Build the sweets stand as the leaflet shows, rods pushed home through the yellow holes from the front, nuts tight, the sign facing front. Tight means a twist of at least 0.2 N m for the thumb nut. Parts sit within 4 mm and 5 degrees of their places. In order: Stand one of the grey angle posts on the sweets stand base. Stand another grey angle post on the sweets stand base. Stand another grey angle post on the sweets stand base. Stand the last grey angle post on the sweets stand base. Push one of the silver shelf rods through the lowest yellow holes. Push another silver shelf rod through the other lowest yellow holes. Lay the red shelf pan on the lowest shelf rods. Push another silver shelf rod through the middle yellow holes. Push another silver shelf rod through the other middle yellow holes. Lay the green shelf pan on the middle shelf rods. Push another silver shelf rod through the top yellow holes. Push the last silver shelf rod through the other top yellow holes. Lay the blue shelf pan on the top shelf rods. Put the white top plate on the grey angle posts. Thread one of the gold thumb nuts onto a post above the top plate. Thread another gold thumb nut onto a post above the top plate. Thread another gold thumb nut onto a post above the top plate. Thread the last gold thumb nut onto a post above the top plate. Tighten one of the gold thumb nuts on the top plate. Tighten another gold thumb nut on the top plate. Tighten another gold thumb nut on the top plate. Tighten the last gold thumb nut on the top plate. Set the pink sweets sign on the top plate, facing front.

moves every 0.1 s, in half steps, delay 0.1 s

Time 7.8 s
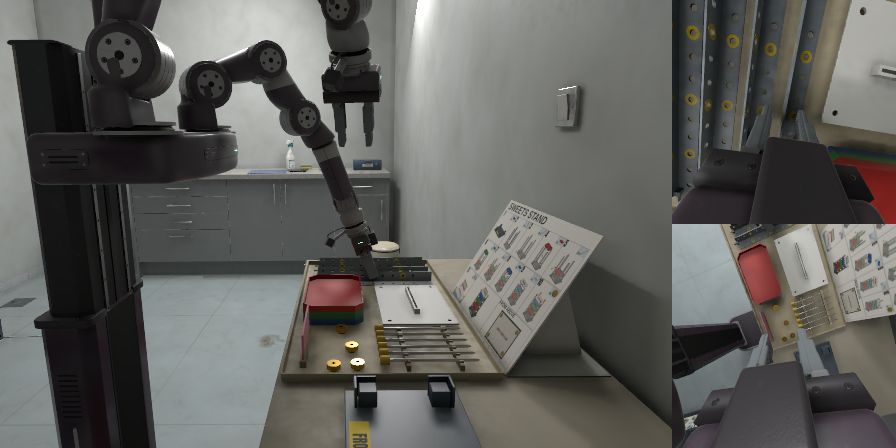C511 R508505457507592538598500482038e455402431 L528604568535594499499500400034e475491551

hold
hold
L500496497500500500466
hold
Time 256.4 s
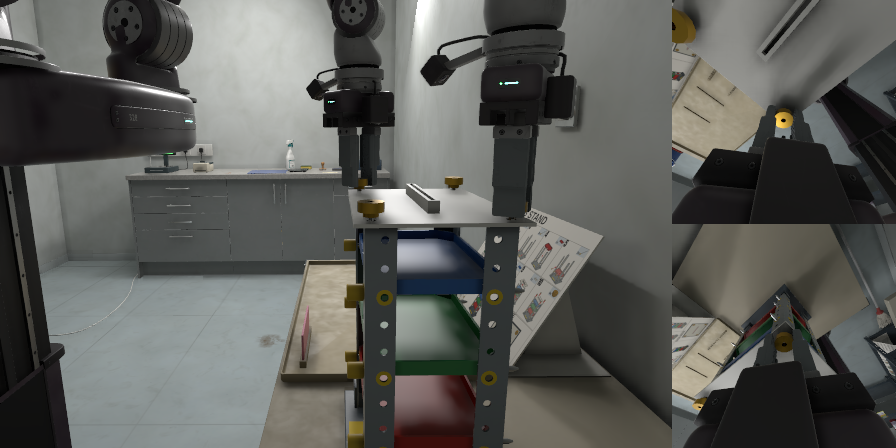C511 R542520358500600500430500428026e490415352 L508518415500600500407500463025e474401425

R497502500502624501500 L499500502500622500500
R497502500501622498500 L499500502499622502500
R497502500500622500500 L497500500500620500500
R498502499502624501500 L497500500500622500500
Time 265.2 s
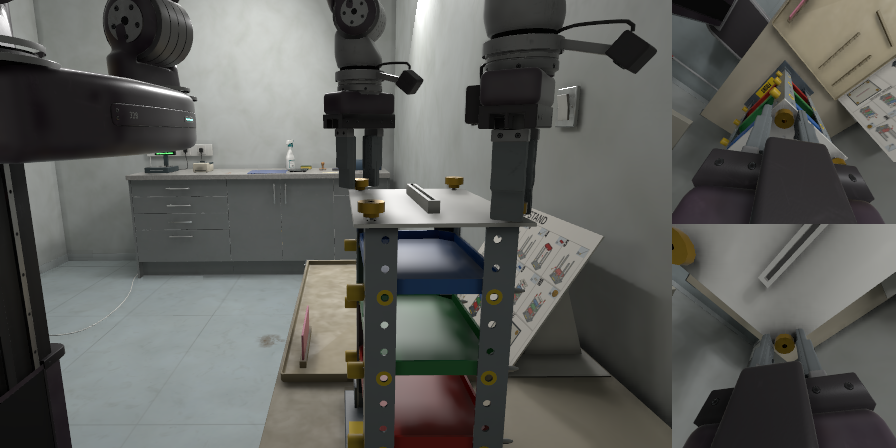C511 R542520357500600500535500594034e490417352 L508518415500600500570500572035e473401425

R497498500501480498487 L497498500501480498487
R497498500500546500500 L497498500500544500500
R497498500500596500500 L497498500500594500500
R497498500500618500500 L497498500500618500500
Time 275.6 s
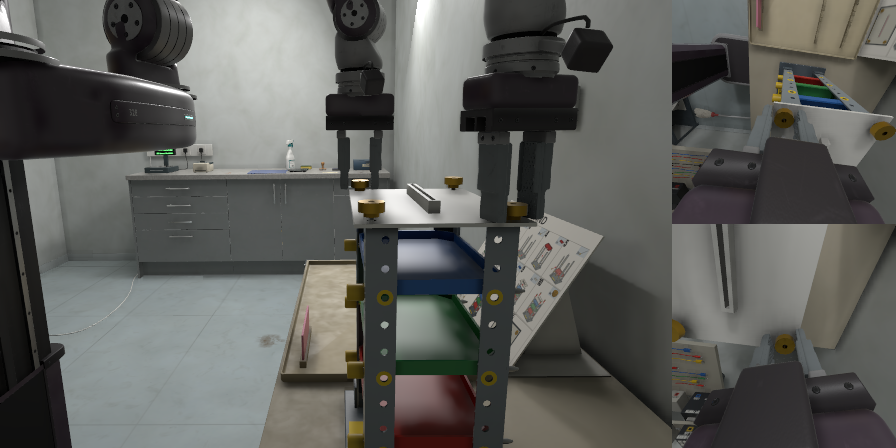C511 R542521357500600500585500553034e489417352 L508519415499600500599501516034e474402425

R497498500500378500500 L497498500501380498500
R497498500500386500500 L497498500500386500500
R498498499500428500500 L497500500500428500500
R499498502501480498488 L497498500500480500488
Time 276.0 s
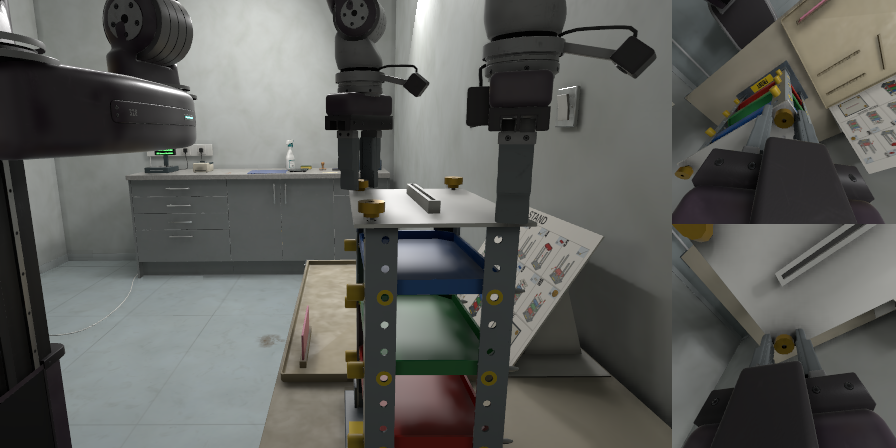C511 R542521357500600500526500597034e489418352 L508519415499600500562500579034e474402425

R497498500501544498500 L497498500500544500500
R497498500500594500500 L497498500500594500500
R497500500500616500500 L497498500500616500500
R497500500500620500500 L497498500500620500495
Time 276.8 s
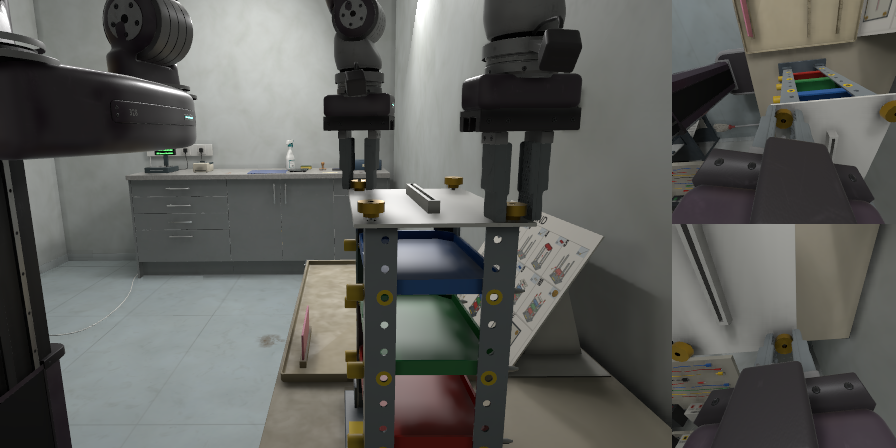C511 R542521357500600500599500489025e489417352 L508519415500600501587500451025e474402425

R497500500502618501500 L497498500500618500500
R497500500503620500500 L497498500500620500500
R497500500503620500500 L497498500500620500500
R497500500502620501500 L497498500500620503500
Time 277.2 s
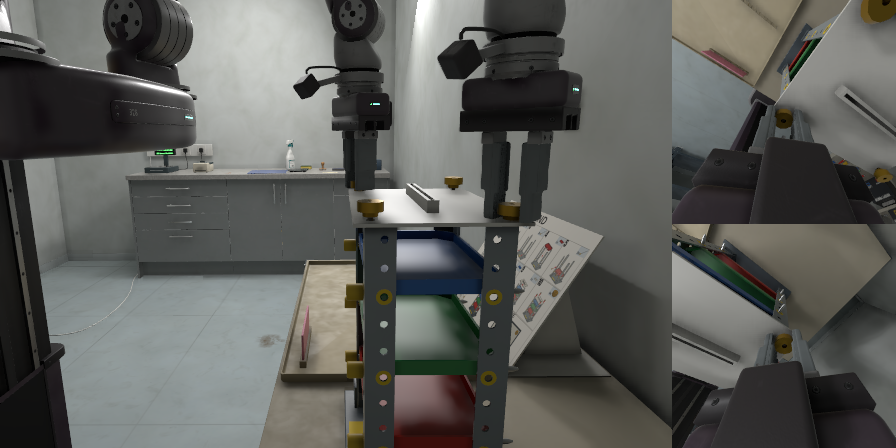C511 R542521357500600500556500417025e489417352 L508519415501600500518500402025e473402425

R497500500502620501500 L497498500500620503500
R497500500502620501500 L497498500500618500500
R497500500503620500500 L497498500500618500500
R497500500503620500500 L497498500500620500500
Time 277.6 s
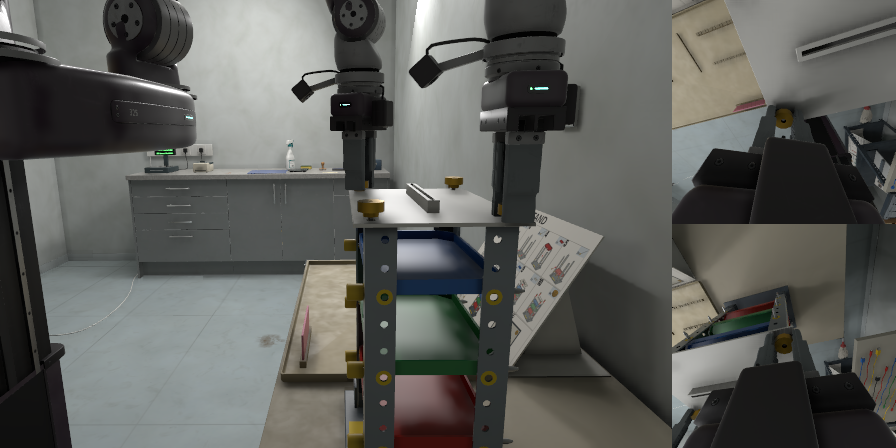C511 R542521357500600500472500404025e489417352 L508519415500600500437501423025e474402425

R497500500503620500500 L497500500502620501500
R497500500503620500500 L496500499502620501500
R497500503503620500500 L494500501502620501500
R496500502501620498500 L496500502500620503500
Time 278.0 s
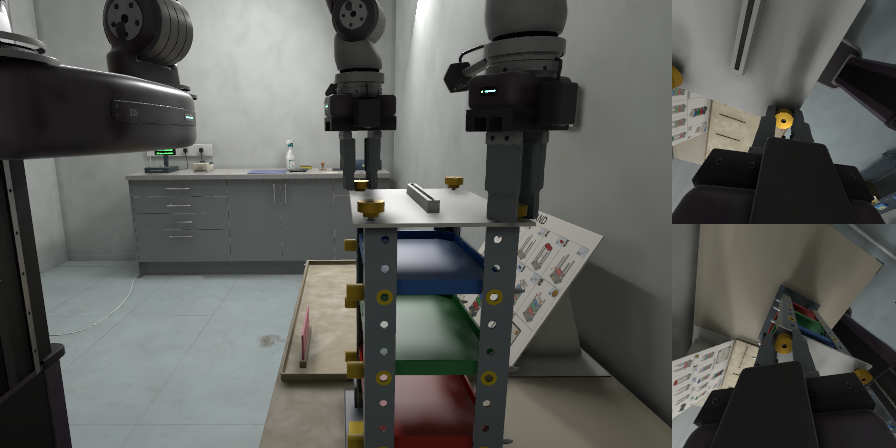C511 R542521357500600500408500460025e490417352 L508519415501600500400501499025e474402425

R496500502501620498500 L496500499500620503500
R497500500503614500500 L496500499500616500500
R497498500500500500500 L497498500500500500500
L499498502
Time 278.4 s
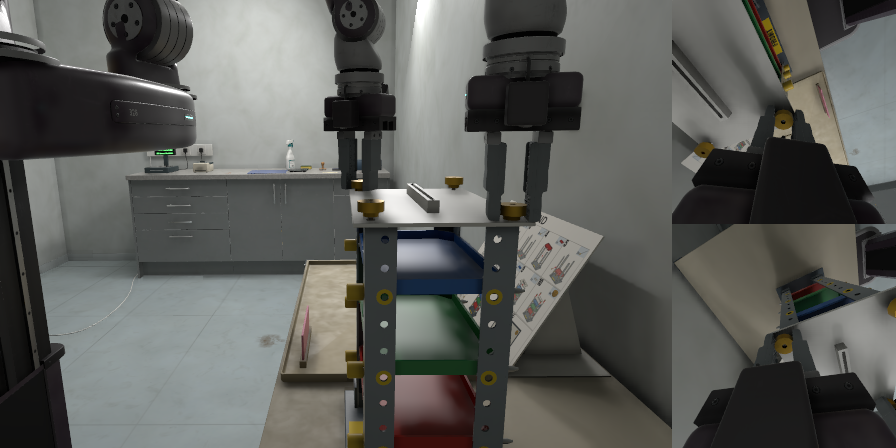C511 R542521357500600500401500514025e489417351 L508519415500600500414500551026e474402425

hold
hold
hold
R497498503500506500500 L497498500500500500514
R497498503500542500500
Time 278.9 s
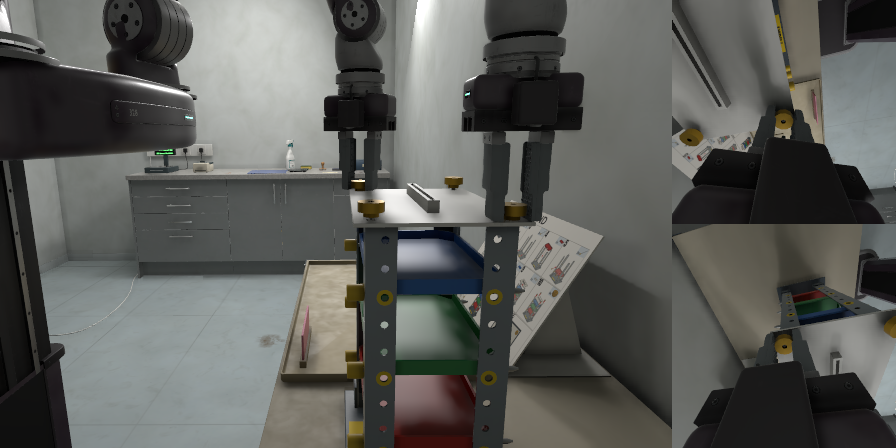C511 R542521357500600500400500503025e489417352 L508519415500600500409499541025e474402425

R497498503500582500500
R497498500501606498500
R498498499501606498500
R497498500501580498500
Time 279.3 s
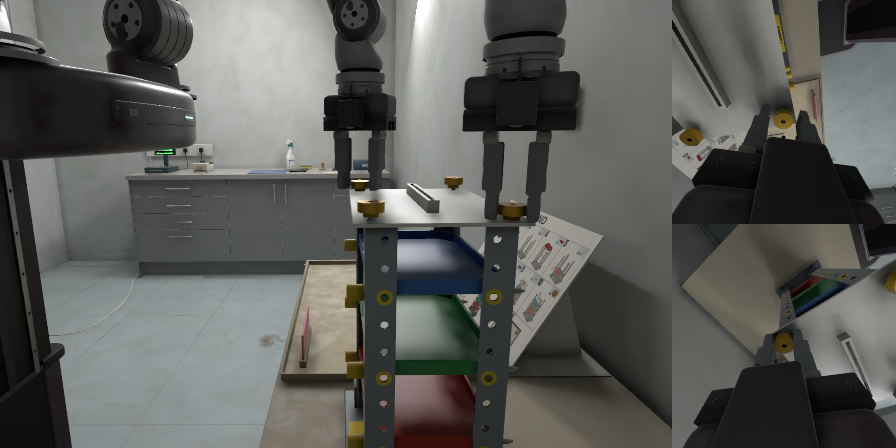C511 R542521357500600500418500558027e489417352 L508519415499600500409499541039e474402425

R497498500500552500492 L497498500
R497498500500540500504
R497498500500536500500
R499498502500538500500
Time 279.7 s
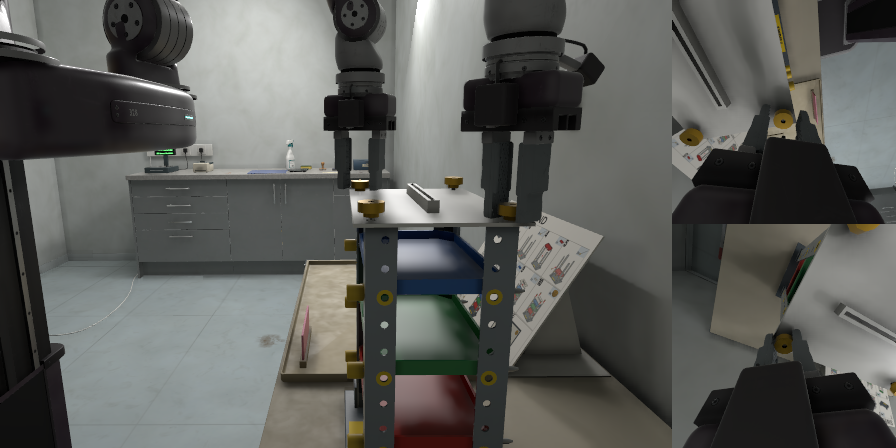C511 R542521357500600500446500584025e489417352 L508519415499600500409499541039e474402425

R499498502500536500500
R497498500500522500500
hold
hold
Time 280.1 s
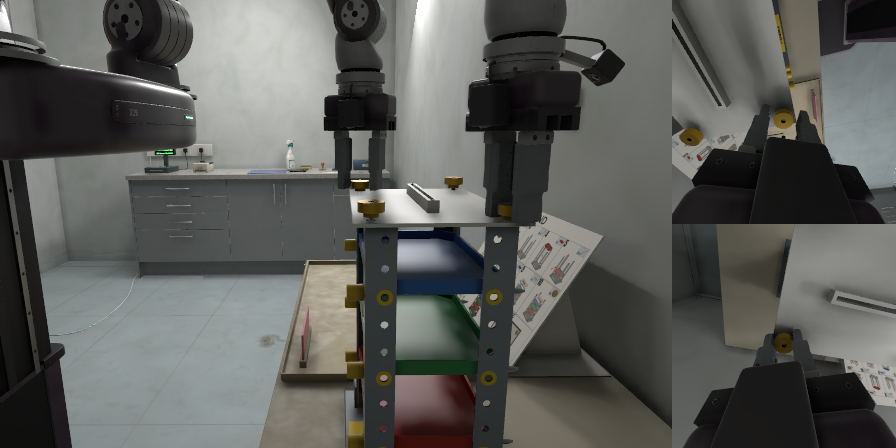C511 R542521357500600500463500593026e489417352 L508519415499600500409499541039e474402425

hold
hold
R497498500498454499510
R497498500498404499508
R497498500500382500500
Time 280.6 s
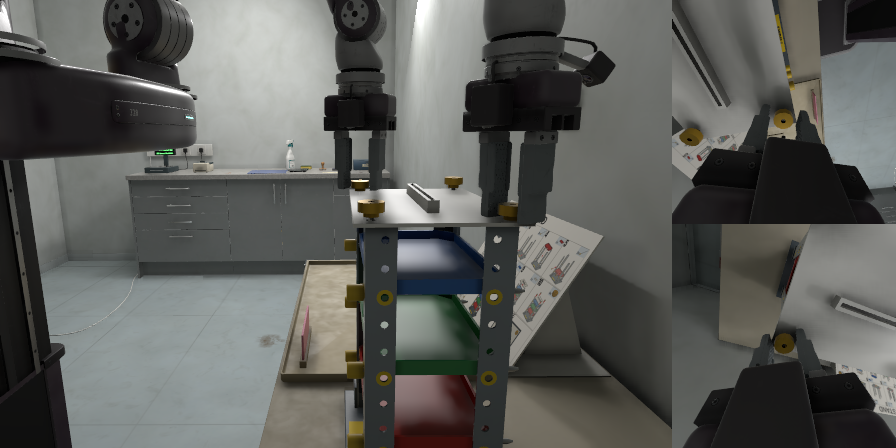C511 R542521357500600500435501576034e489417352 L508519415499600500409499541039e474402425

R498498499500380500500
R498498499498380499500
R497498500498380499500
R497498500499380502500
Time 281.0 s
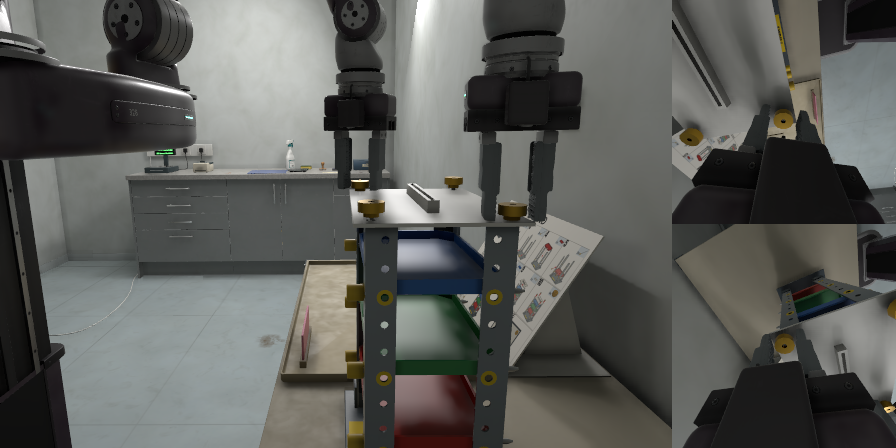C511 R542521357501600500400501498034e489417352 L508519415499600500409499541039e474402425

R497498500499380502500
R497500500500382500500
R497500500500388500500
R498498499498428499500
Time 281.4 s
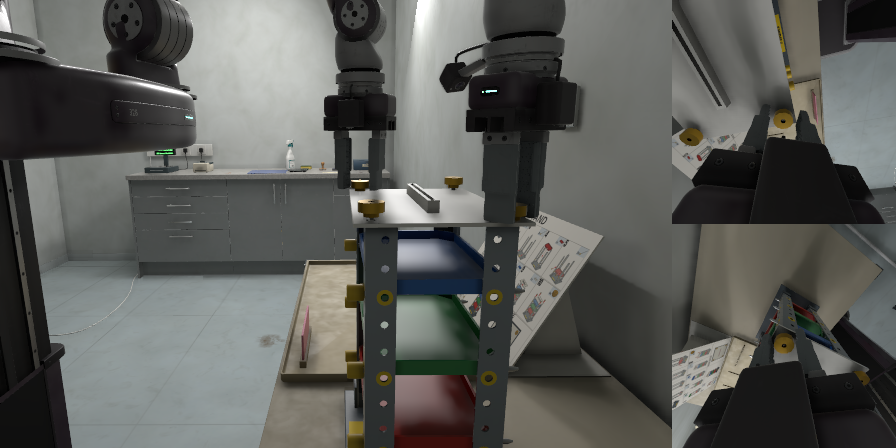C511 R542521357500600500436500423034e489417352 L508519415499600500409499541039e474402425

R498498499500482500487
R497498500500546500500
R497498500500594500500
R497498500501616498500
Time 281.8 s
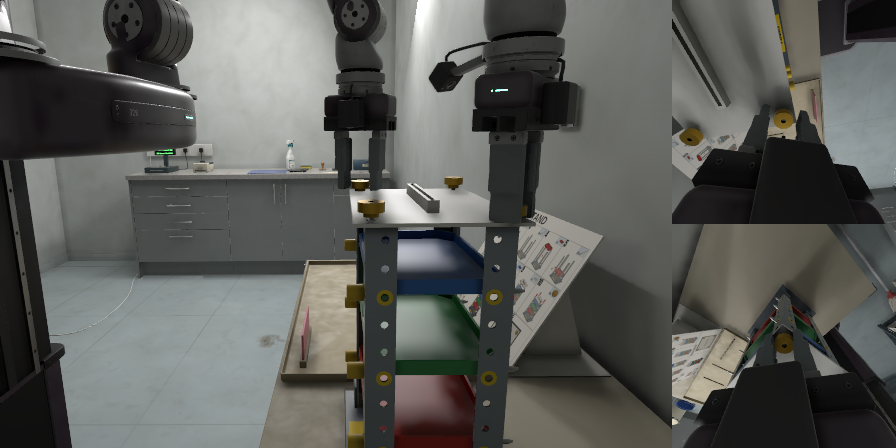C511 R542521357500600499421500439025e489417352 L508519415499600500409499541039e474402425

R497498500501620498500
R498500499503622500500
R498500499503622500500
R497500500501622498493
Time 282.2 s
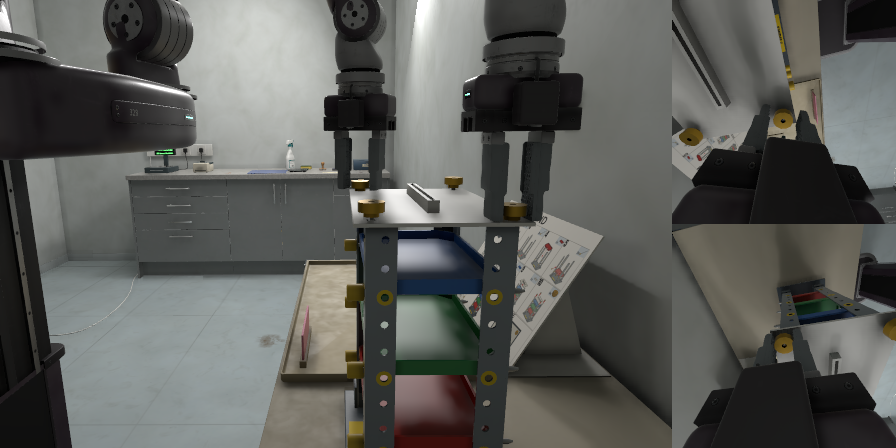C511 R542521357500600500402500522025e490418352 L508519415499600500409499541039e474402425

R497498500501622498500
R499500502501622498500
R499500502500614500500
R499500502500572500500
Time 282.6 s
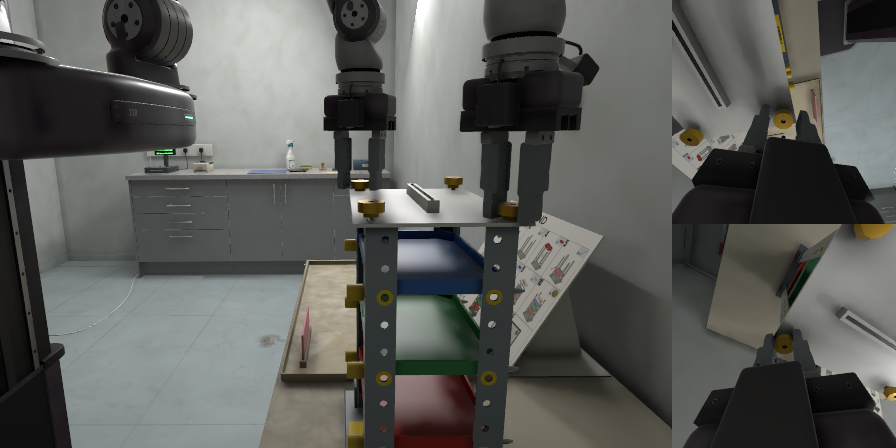C511 R542521357500600500453500588025e490418352 L508519415499600500409499541039e474402425

hold
R498500499501506498500
hold
hold
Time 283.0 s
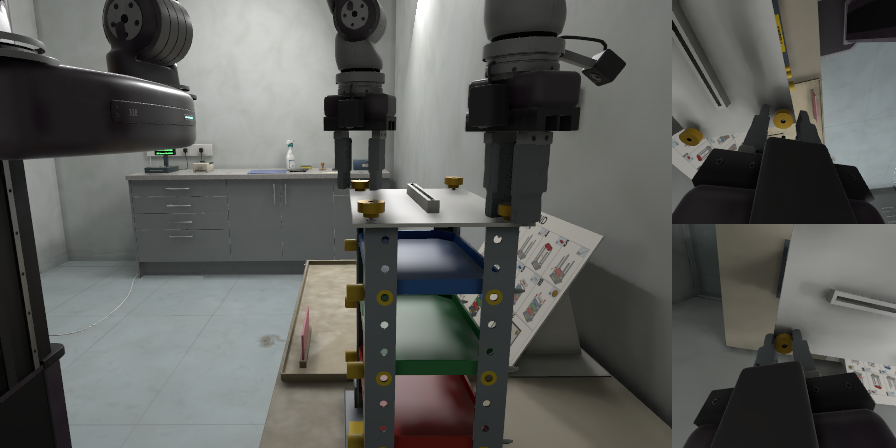C511 R542521357500600500464500593025e489417352 L508519415499600500409499541039e474402425

R497500500498500499500
hold
R498500499498474499510
R498500499498428499509
R497500500498392499500
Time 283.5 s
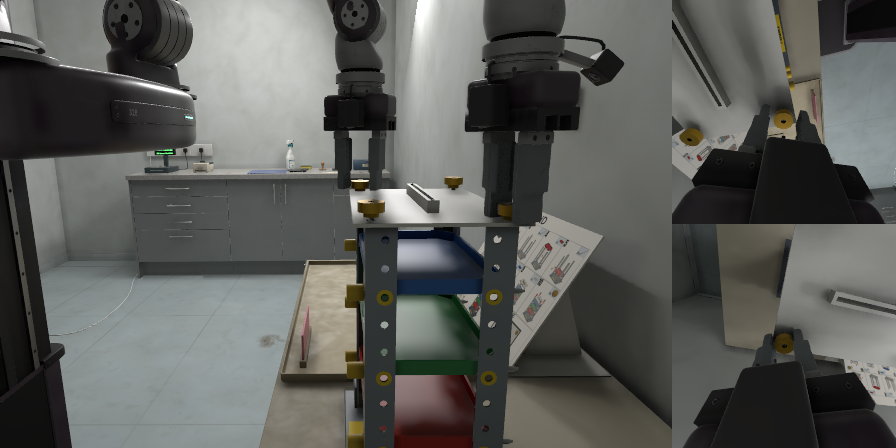C511 R542521357500600500451500587035e489417352 L508519415499600500409499541039e474402425

R497500500498380499500
R496500499497380500500
R497500497499380502500
R498500499500380500500
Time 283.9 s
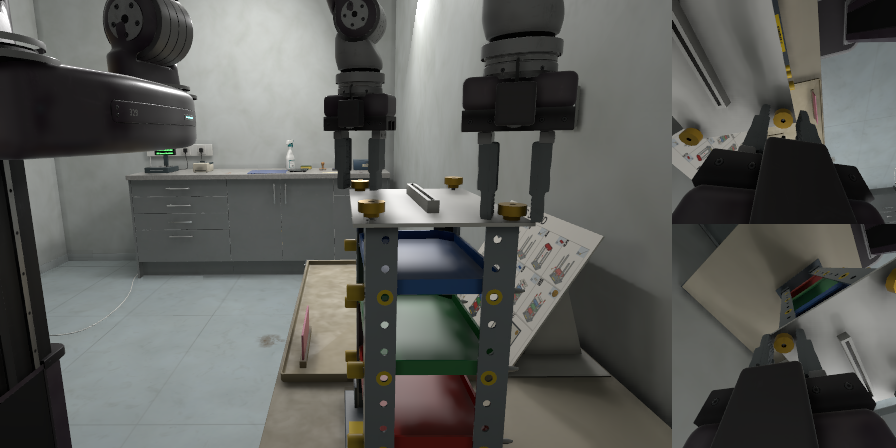C511 R542521358500600499402500520034e489417352 L508519415499600500409499541039e474402425

R498500499500380500500
R498500499498380499500
R498500499498380499500
R498500499500406500500
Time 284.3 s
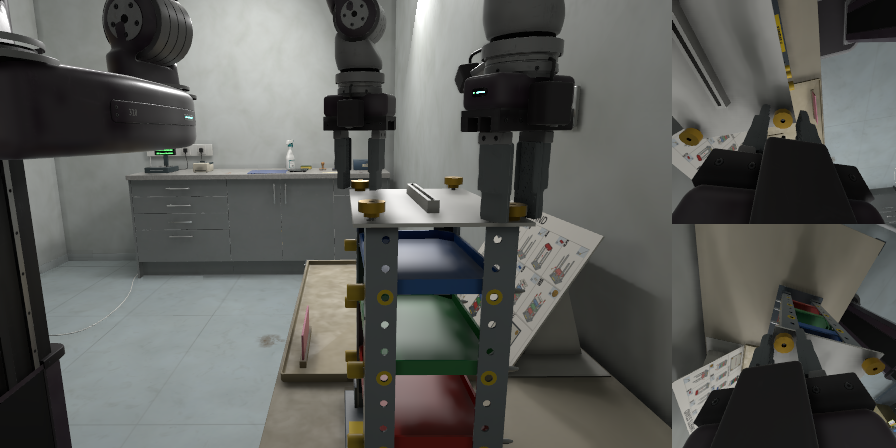C511 R542521358500600500422500437034e489417352 L508519415500600500409499541039e474402425

R500500497500452500500
R500500497500514500487
R498500499500572500500
R497500500501608498500
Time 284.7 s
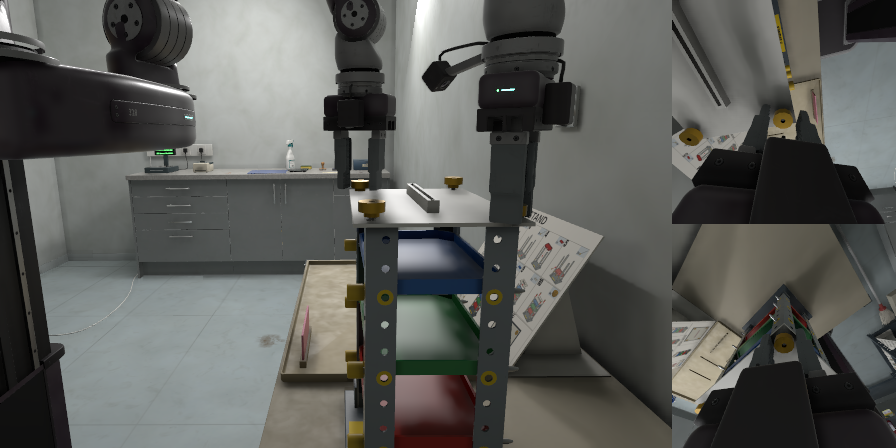C511 R542521357500600500435500424027e490418352 L508519415499600500409499541039e474402425

R497500500501620498500
R497500500501622498500
R497500500501622498500
R497500500501606498492
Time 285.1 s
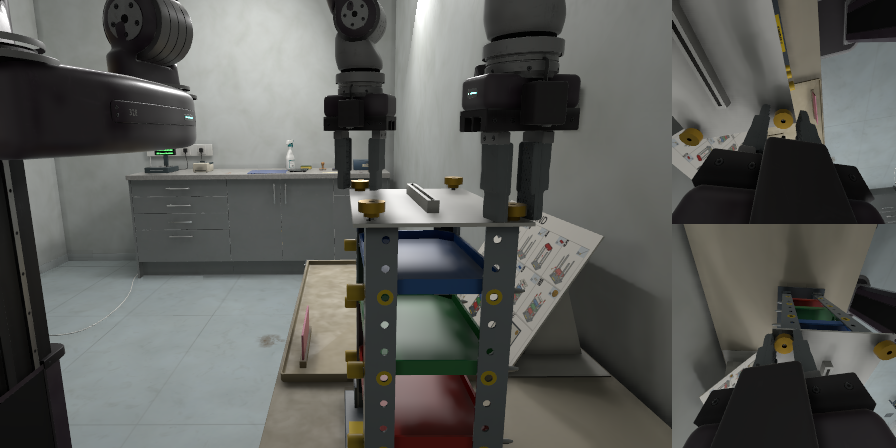C511 R542521357500600500400500499027e489417352 L508519415499600500409499541039e474402425

R497500500501574498500
R497500500501550498500
R499500502500542500500
R499498502500494500500
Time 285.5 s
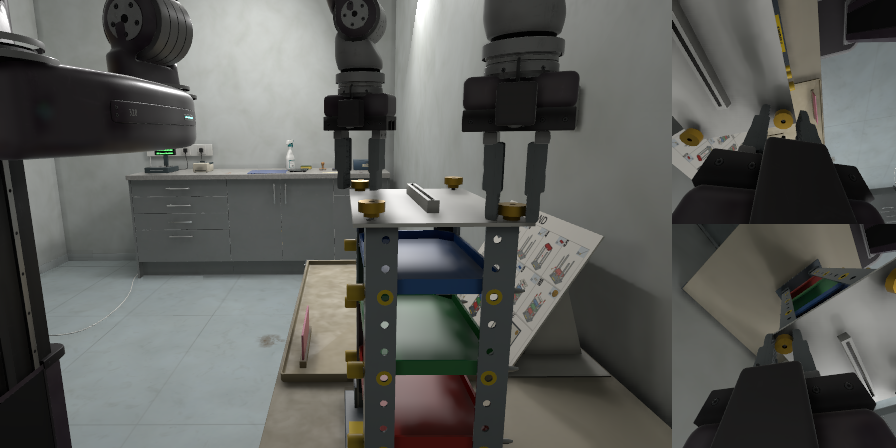C511 R542521357500600500413500549026e489417352 L508519415499600500409499541039e474402425

R499498502500478500504
R497498500
hold
hold
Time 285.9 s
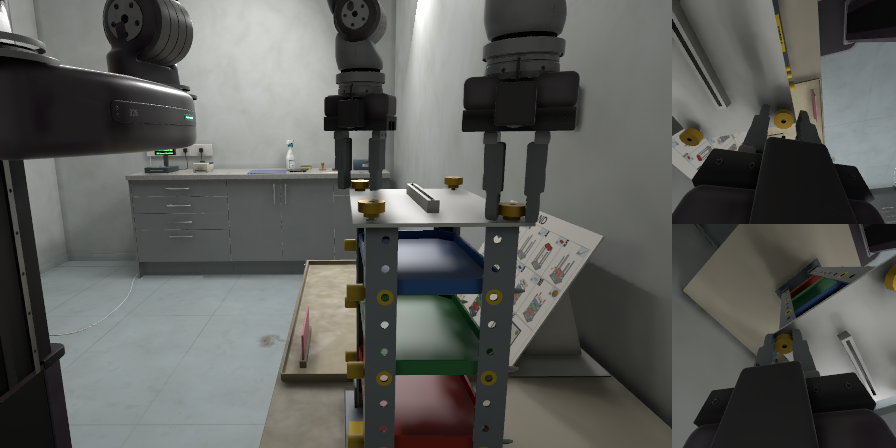C511 R542521357500600500410500543025e489417352 L508519415499600500409499541039e474402425

R497498500500500500515
hold
R497496500500496500500 L497498500500496500500
R497488500498460499500 L497488500500460500500
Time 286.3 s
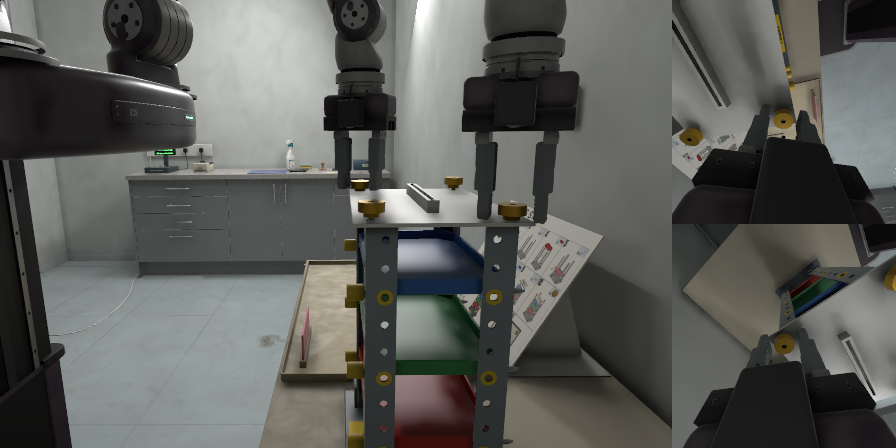C511 R542521357500600500410500543040e489417352 L508519415499600500409499540039e474402425

R497476500498418499500 L497478500500418500500
R497470500500396500500 L497472500501396498500
R497468500500392500500 L499472502501392498500
R493470499500390500500 L507472501500390500500
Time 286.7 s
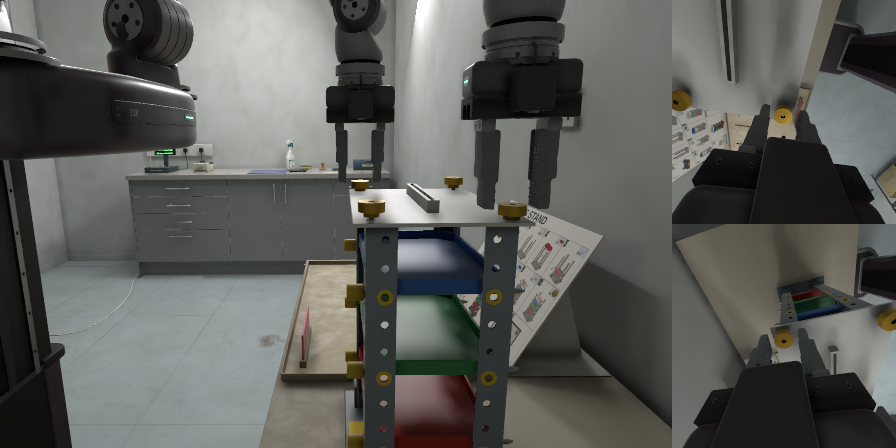C511 R542516357500600500401500486040e487414351 L508515415500600501401500483039e471399426

R486470501500390500500 L516472500500390500500
R476470501500392500500 L526476501500392500500
R467474502497392500500 L531482503500392500500
R462484502497392500500 L534490503500392500500
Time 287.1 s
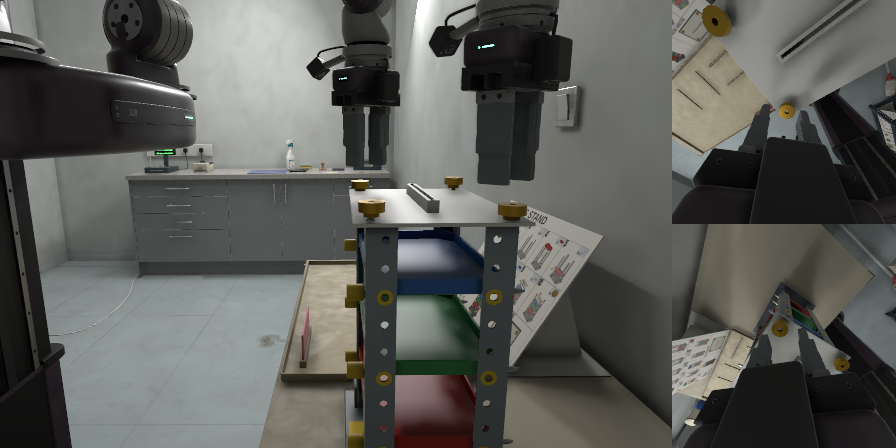C511 R538510357501600500441501419040e483408351 L512510415500600500444500417039e471398427

R459492502499390502500 L534494503500392500500
R460498501499390502500 L534498503501390498500
R460500501499392502500 L536500501501390498500
R462500502499392502500 L536498501500392497500
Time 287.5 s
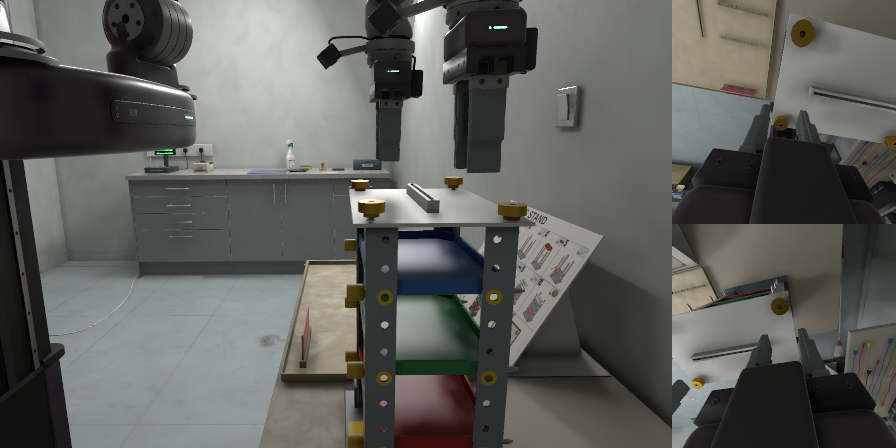C511 R531509358501600500518500402040e478404351 L520509416499600501520501402039e475401427

R462498502500390500500 L536498504500392497500
R461498504500390500500 L534500503500392497500
R459498502497392500500 L534498503500392497500
R460498501497392500500 L534498503498390499500
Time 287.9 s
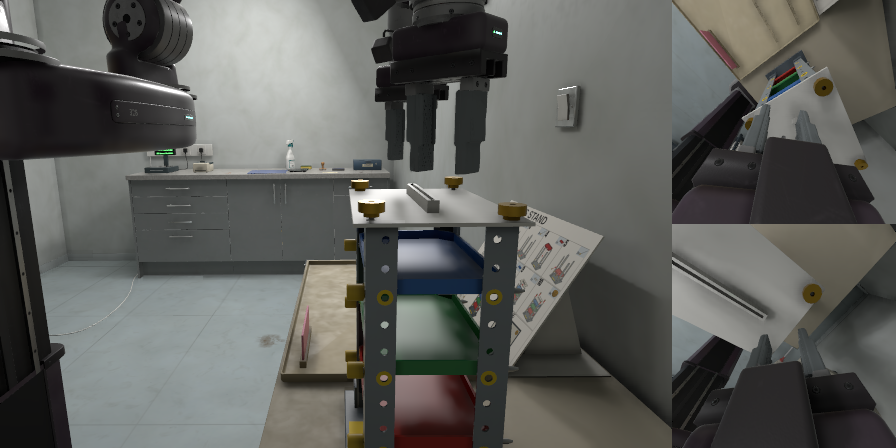C511 R523509358501600500583500444040e474401351 L528509416500600500584500446039e479404427

R462498502500392500500 L534498503498390499500
R462498502500390500500 L536500501501392498500
R462500502497390500500 L536498501501392498500
R462500502497392500500 L531498503500392497500
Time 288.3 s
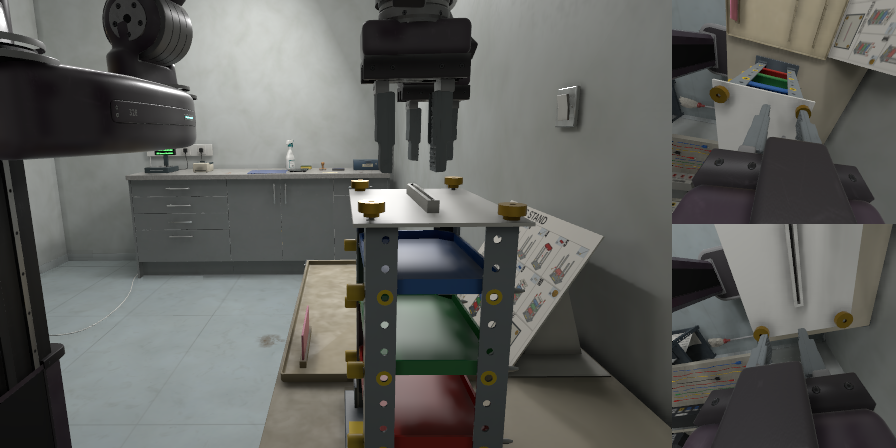C511 R515509359501600500598499521040e469398352 L536509416499600500597501522039e484408427

R462498502500392500500 L529498503500394497500
R465498502500392500500 L517498501500412500500
R470498501499394502500 L504498501500434500500
R480498502497410500500 L497498500500462497500
